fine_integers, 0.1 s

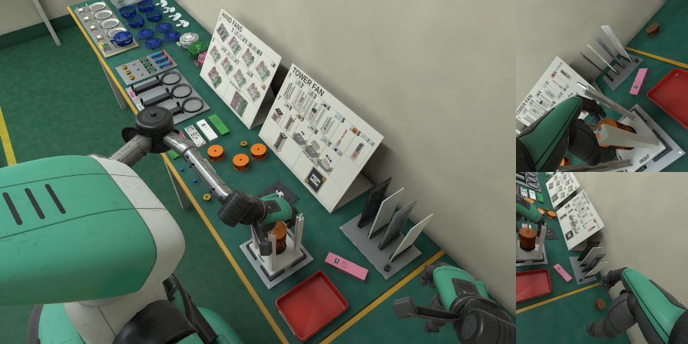R 448 -363 333, 0 0 -100, 84 54 1, 66, tips 15 6 124, 24 87 125, 7 87 125, -10 40 66, -21 39 60. L 415 0 158, 4 11 -99, -97 22 -1, 54, tips 16 -12 124, 24 -80 125, 6 -81 125, -9 -40 62, -21 -40 56. Base. Camera 102 -333 985, 38 48 -79, 76 -65 -4
44833,-36285,33260,15127,27514,93,6621,1466,594,12442,2376,8701,12536,657,8728,12500,-953,4007,6581,-2147,3883,5952,41516,-48,15836,-18959,23767,996,5375,1576,-1164,12437,2350,-7995,12528,634,-8083,12514,-940,-4032,6172,-2064,-4026,5568,0,0,0

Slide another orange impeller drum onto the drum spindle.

44822,-36256,33246,15127,27512,92,6673,1475,521,12439,2368,8688,12526,658,8731,12496,-953,4010,6585,-2130,3877,5953,41536,-56,17902,-18953,23766,997,6516,1576,-564,12437,2350,-8694,12528,634,-8683,12514,-940,-4032,6372,-2064,-4026,5768,-2,-6,3
